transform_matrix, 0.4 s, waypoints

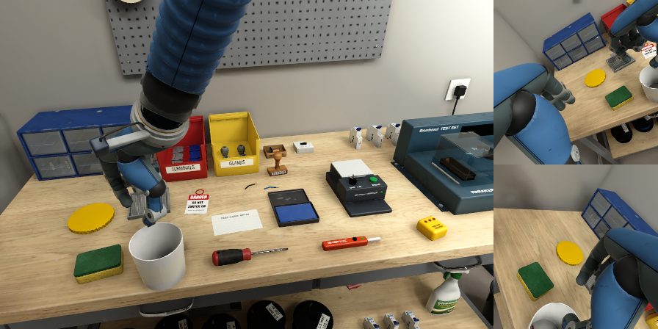R 742 -150 1035, 0 5 -100, 99 -11 0, 37, tips 27 31 187, 28 118 189, 11 70 120, -18 64 106. L 732 147 1149, 0 0 -100, -82 57 0, 154, tips 26 17 196, 37 -167 198, 7 -168 200, -22 -169 194. Camera 263 99 1440, 52 -67 -53, -80 -60 -3
right matrix: 0.106 0.994 0.000 0.742 0.993 -0.106 0.046 -0.150 0.046 -0.005 -0.999 1.035; gripper: 0.037; thumb: 0.027 0.031 0.187; index: 0.028 0.118 0.189; middle: 0.011 0.070 0.120; ring: -0.018 0.064 0.106
left matrix: -0.571 -0.821 0.001 0.732 -0.821 0.571 -0.004 0.147 0.003 -0.003 -1.000 1.149; gripper: 0.154; thumb: 0.026 0.017 0.196; index: 0.037 -0.167 0.198; middle: 0.007 -0.168 0.200; ring: -0.022 -0.169 0.194

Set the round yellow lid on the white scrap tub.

right matrix: 0.016 1.000 0.003 0.903 1.000 -0.016 0.005 -0.149 0.005 0.003 -1.000 1.022; gripper: 0.036; thumb: 0.027 0.032 0.187
left matrix: -0.572 -0.820 0.001 0.733 -0.820 0.572 -0.003 0.146 0.002 -0.002 -1.000 1.148
